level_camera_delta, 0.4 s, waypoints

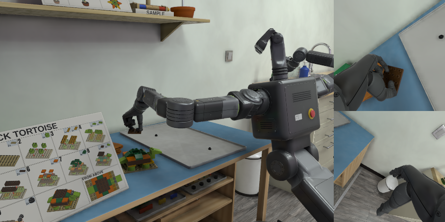R 677 251 1691, 0 100 0, -58 0 81, 96, tips 15 -12 123, 21 106 124, 4 106 125, -13 107 122, -28 104 102. L -157 412 1315, 0 100 1, 73 1 -68, 16, tips 17 -25 107, 18 -67 108, 6 -44 63, -10 -43 56, -22 -42 51. Base. Camera 1254, 0 23 97, 100 0 0

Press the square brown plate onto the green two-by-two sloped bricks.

R500500500500500500500 L518500364499472499485t501491497i502510496m500500500r500500500l500500500 B500500500
